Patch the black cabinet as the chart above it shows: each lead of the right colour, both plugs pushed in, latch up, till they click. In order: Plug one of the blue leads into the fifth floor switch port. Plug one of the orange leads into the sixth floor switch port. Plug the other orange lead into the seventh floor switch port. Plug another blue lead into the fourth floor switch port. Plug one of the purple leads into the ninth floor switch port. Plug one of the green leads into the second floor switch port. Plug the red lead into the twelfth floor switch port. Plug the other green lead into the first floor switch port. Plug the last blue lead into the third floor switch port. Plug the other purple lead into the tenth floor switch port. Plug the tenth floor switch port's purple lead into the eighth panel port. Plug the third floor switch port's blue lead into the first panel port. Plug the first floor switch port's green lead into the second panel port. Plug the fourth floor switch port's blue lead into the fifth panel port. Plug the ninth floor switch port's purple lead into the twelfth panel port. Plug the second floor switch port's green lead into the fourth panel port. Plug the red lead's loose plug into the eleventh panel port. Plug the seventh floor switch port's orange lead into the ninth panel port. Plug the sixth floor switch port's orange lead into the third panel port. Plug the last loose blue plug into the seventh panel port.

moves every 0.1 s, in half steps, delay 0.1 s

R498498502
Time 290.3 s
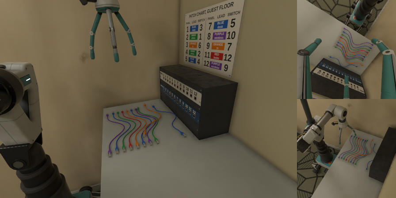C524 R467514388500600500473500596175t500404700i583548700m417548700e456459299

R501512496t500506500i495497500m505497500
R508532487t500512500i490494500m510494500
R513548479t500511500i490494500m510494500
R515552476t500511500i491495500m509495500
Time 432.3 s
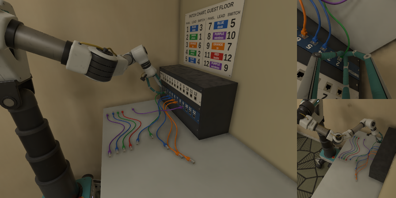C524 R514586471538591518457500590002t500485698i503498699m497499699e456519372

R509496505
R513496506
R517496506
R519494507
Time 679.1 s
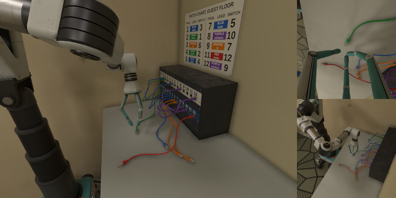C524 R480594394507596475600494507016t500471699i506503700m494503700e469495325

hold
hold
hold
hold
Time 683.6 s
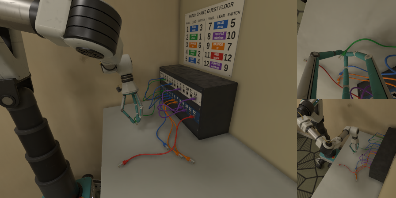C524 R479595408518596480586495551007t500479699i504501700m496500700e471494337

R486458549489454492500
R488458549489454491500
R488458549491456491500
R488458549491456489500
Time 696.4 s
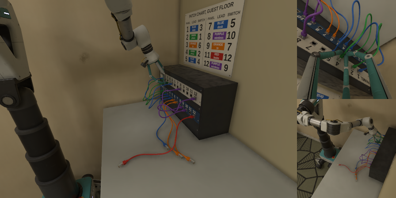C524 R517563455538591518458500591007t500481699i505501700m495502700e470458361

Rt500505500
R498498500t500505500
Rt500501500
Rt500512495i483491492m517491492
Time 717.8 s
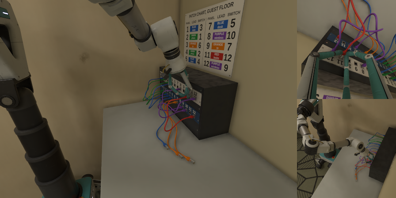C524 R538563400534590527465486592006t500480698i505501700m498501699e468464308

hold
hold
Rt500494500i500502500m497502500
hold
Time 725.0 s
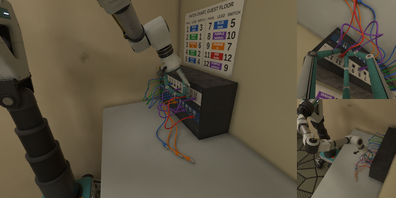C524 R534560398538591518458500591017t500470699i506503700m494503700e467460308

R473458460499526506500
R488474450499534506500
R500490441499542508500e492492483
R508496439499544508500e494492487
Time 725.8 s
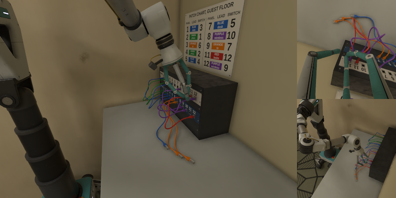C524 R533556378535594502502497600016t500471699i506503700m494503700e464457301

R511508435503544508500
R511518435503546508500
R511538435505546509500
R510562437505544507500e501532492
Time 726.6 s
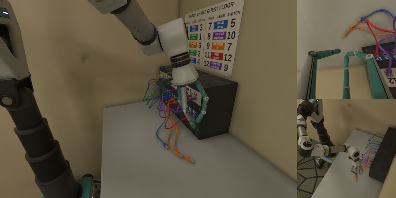C524 R537576355523597491552496586016t500471699i506503700m494503700e464466299

R506602456504528503500
R501584474504518501500
R499558490e506532513
R496530497e507518511
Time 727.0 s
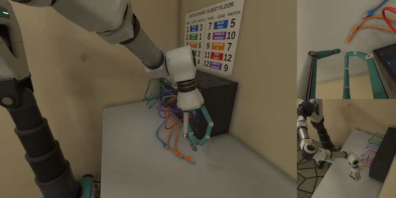C524 R538592349521597490563495578016t500471699i506503700m494503700e465475300

hold
hold
hold
R498498502500500500500
hold
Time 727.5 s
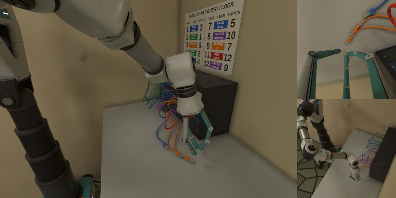C524 R538593349521597490563494578016t500471699i506503700m494503700e465475301

R493504507
R484516514500496500500
R475530523500494500500e500538502
R468544526500492502500e497544504
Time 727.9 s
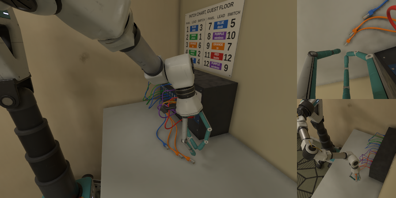C524 R537595350521597490562494578016t500471699i506503700m494503700e465476301

R471550524e499546508
R480546517500496500500
R486534512
R493516507
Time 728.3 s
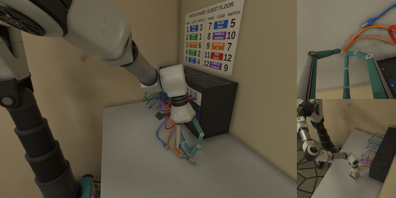C524 R533604354520597491559495580016t500471699i506503700m494503700e465484303

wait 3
R498498500
hold
hold
R498496500
hold
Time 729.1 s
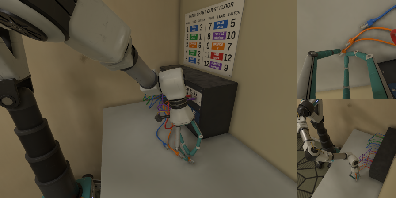C524 R533605354520597491559495580016t500471699i506503700m494503700e465484303

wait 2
R498504502500498500500
R496512501
R496518501
R496516501500498500500
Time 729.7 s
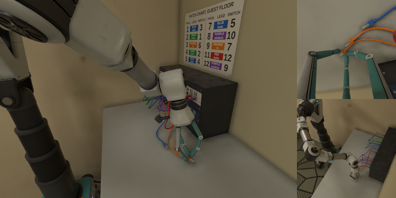C524 R533606354520598491559495581016t500471699i506503700m494503700e465485303

R498510502
hold
hold
R498502502
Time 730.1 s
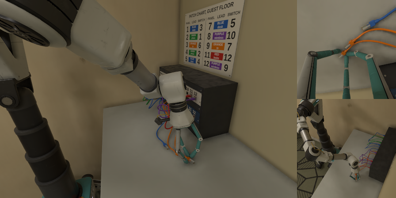C524 R533608354520598491558495581016t500471699i506503700m494503700e465486304

hold
Rt500500501
Rt500504500i497498500m504498500
Rt500505500
Rt500505500
Rt500505500
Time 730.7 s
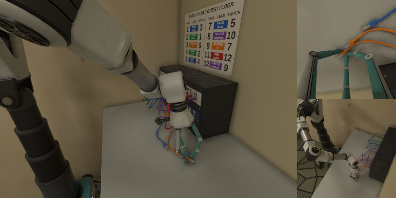C524 R533608354520598491558495581012t500474699i505502700m495502700e465486304

Rt500505500
Rt500502499i494498498m506498498
Rt500507497i487494494m513494494
Rt500512496i481490491m519490491
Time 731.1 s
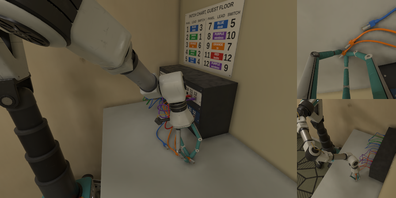C524 R533608354520598491558495581009t500477699i504502700m495502700e465486304

Rt500513496i481490491m520490490
hold
hold
R496494499
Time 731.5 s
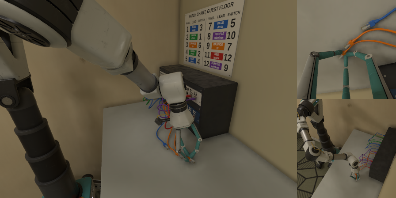C524 R533608354520598492558495581007t500479698i504501699m496500699e465486304

R496486499
R496466501t500509498i484492493m517492493
R489450505498496498500t500507498i486493494m514494494
R460446515497484496500
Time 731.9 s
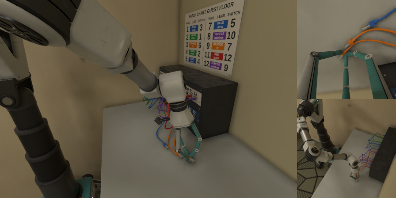C524 R532607354520598492558495581007t500479698i504501699m496500699e465485303

R428450525493472491500i486493494e483470457
R405450534492464487500
R400442539492460485500e471494446
R406426542494462485500
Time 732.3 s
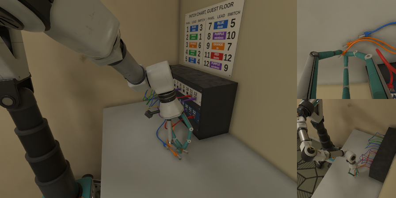C524 R524598357526596492547495588007t500478698i504501699m496500699e463480296

R413412545496464485500
R419404548496464485500t500509498i484492493m516493493
R420404554496462483500t500508498i486493494m514494494
R423414563498460484500t500509498i484492493m516493493e490476483
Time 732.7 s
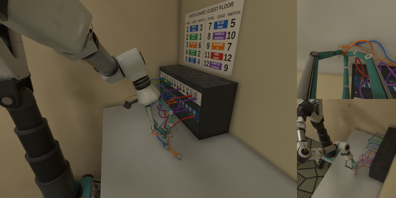C524 R508582365537593496523495597007t500478698i504501699m496500699e458477287

R424428569498460484500t500511497i482491492m518492492e499482496
R434442576498460482500t500509498i484492493m516493493e507490509
R441458583500458482500t500508498i486493494m514494494e512498518
R456468589502458482500
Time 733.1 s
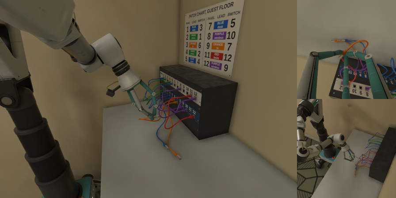C524 R496570377547588506498495600007t500478698i504501699m496500699e459475289

R470474591502458482500
R490474589504458482500
R511468586506458483500
R538462580506458483500e503482504
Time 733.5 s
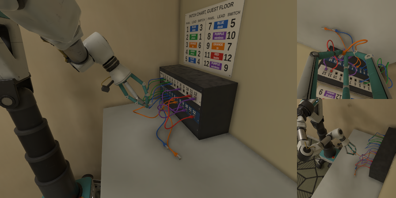C524 R492565393553583520473494596007t500478698i504501699m496500699e462476294

R561460573506458485500
R583470559506462489500
R596484549505468495500
R604496538503474496500
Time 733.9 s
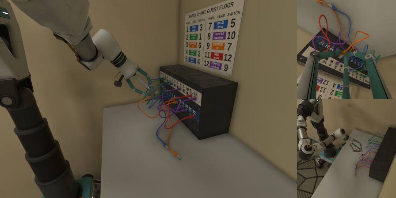C524 R501560405553578533453494588007t500478698i504501699m496500699e463473296

R603504532502478498500e512482520
R593512526502484498500
R584516523502488498500
R566520519500494500500
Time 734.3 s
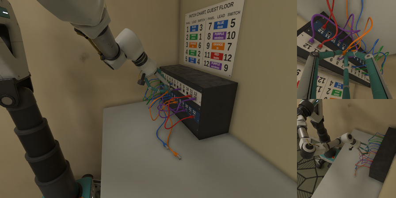C524 R520561412548577542441494580007t500478698i504501699m496500699e465470301

R551520515
R529512510
R511506506
R502500502500500498500
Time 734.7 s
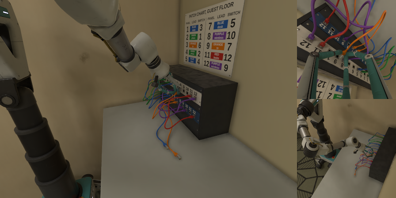C524 R529564414547577543439494579007t500478698i504501699m496500699e467470305

hold
hold
hold
hold
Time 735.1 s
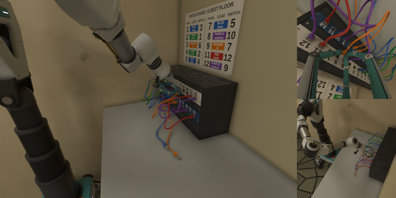C524 R529565415548577543439494579007t500478698i504501699m496500699e467471305

hold
R496496503
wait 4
R504498503499500508500
R510496503498502512500
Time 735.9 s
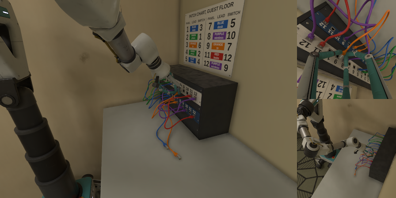C524 R529565415547577543439493579007t500478698i504501699m496500699e467471306

R512496504498502512500e504488513
R510498501e502502502
R506504497e499516496
R505504495
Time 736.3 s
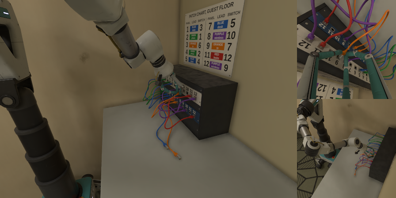C524 R531565415543580542440491580007t500478698i504501699m496500699e468469307

R501504494
R500500498
hold
hold
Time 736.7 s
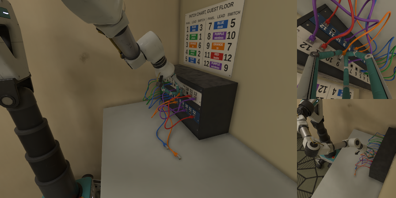C524 R532566414543580542440491580007t500479698i505501699m496501699e468470307

hold
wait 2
R500498502
hold
hold
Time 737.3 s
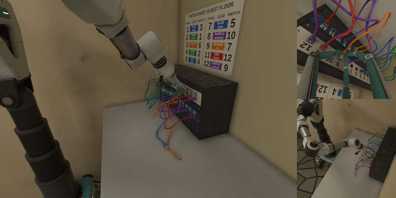C524 R532566414543580542440491580007t500479698i505501700m497501699e468470307

hold
R501494504495506509500
R503492506491510519500e511472536
R505488511488514527500e514470546
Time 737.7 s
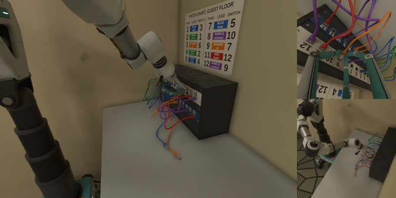C524 R532566414543581541441490580007t500479698i505501700m497501699e468470307

R503490510488516529500t500509498i483492493m515492493
R501490510493518521500t500507498i485493494m513493494
R498492512496520512500t500509498i483492493m514492493
R498490512501524504500t500510497i481491491m516491492
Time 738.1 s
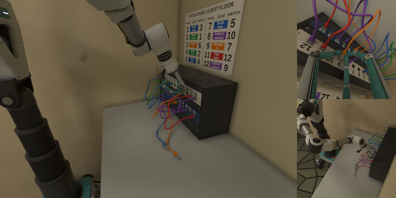C524 R532565415533589532451487586007t500479698i506501700m498501699e470465316

R500486512504526503500t500512497i479490490m518490491
R503486510502520500500
R503490510498512498500
R505492509499506496500
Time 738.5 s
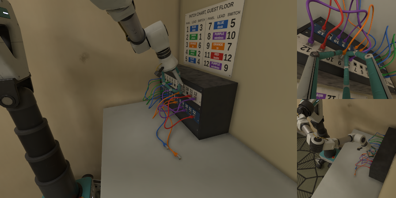C524 R533563416535589528463485592007t500479698i506501700m498501699e471465318

R505494509499506494500
R505494507501506494500
R505494507501506494500
R505494507
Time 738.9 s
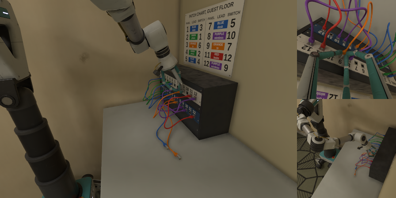C524 R533563416538589526466487593006t500479698i506500700m498500699e471465319

hold
hold
hold
R499498504503500494500
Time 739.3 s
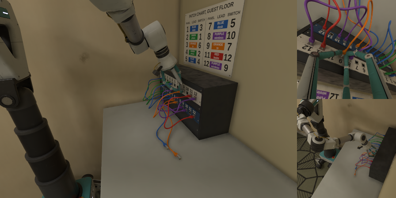C524 R534563417539588526468487594006t500479698i506500700m498500699e471465320

R496498503503502492500
R496500503501502490500
R497500504501502490500
R501498504501500492500
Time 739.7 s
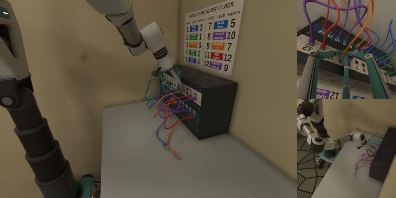C524 R533563417543587526469487594007t500479698i506500700m498500699e471466319

R505498505
hold
R505496505
hold
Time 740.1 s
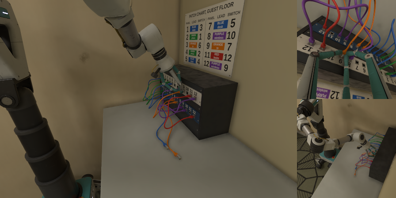C524 R534563417544586526469488594006t500479698i506500700m498500699e471468318

hold
Rt500494500i500503500m496503501
hold
Rt500495500
Rt500495500
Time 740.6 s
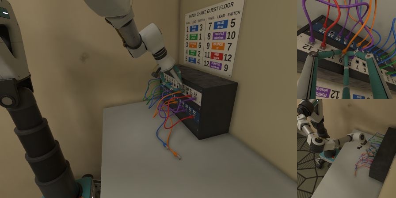C524 R535562417545585526469488594012t500474698i506502700m495502700e471467318

Rt500498500m497502500
Rm497502500
Rm496502500
R498498502
Rm495502501
Rm495501502
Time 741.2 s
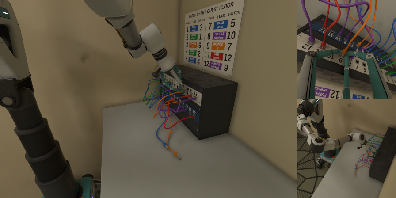C524 R534563417545585527468488594016t500471698i506503700m494504700e471468318

Rm496500502
Rm498499502
Rm498498501
Rm499498501
R494498499496498501500t500502501i496498499m504498499e501486508
R484500496489492505500e502478514
R475500493481486508500t500503501i496498500
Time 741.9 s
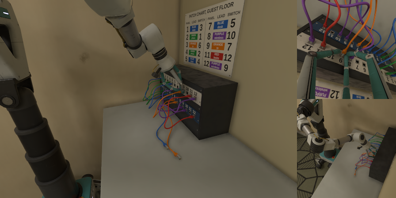C524 R534563417545586526468488594014t500472699i505502700m495502700e471467318

R467500490475480509500t500504500
R469500490477482507500t500504500
Rt500505500
Rt500504500
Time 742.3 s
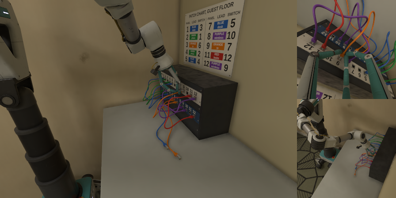C524 R529564414538590519458499591009t500478699i505502701m495502700e471461322

Rt500504500
Rt500504500
Rt500504500
Rt500504500
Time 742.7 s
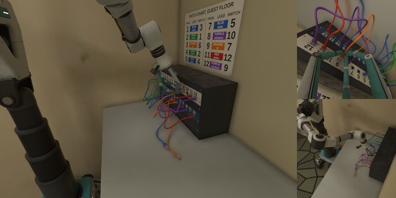C524 R529564414538591518458500591006t500482699i505502701m495502700e471461322

R498496500t500503499i492497497m507497497
Rt500515494i477488488m523488489
Rt500521492i470484484m529485485
Rt500514495i478489489m521490490
